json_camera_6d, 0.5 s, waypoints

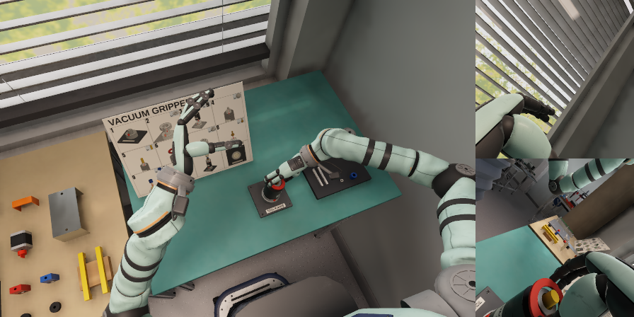R 121 69 873, -30 47 83, -89 18 -42, 49, tips 14 9 105, 18 70 106, 3 70 106. L -26 -67 494, 87 -48 14, 49 87 -6, 81, tips 13 10 103, 18 -89 104, 3 -89 105. Base. Camera 953, 4 -44 -90
{"right": {"position": [0.121, 0.069, 0.873], "rotation": [0.347, 0.863, -0.367, -0.888, 0.178, -0.423], "gripper": 0.049, "thumb": [0.014, 0.009, 0.105], "index": [0.018, 0.070, 0.106], "middle": [0.003, 0.070, 0.106]}, "left": {"position": [-0.026, -0.067, 0.494], "rotation": [0.099, -0.120, -0.988, 0.489, 0.870, -0.057], "gripper": 0.081, "thumb": [0.013, 0.010, 0.103], "index": [0.018, -0.089, 0.104], "middle": [0.003, -0.089, 0.105]}, "base": [0.000, 0.000, 0.000]}

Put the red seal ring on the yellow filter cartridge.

{"right": {"position": [0.118, 0.074, 0.881], "rotation": [0.357, 0.861, -0.362, -0.931, 0.296, -0.215], "gripper": 0.034, "thumb": [0.013, 0.015, 0.104], "index": [0.018, 0.066, 0.106], "middle": [0.003, 0.067, 0.105]}, "left": {"position": [-0.027, -0.068, 0.494], "rotation": [0.097, -0.120, -0.988, 0.490, 0.870, -0.057], "gripper": 0.081, "thumb": [0.013, 0.010, 0.103], "index": [0.018, -0.089, 0.104], "middle": [0.003, -0.089, 0.105]}, "base": [0.000, 0.000, 0.000]}
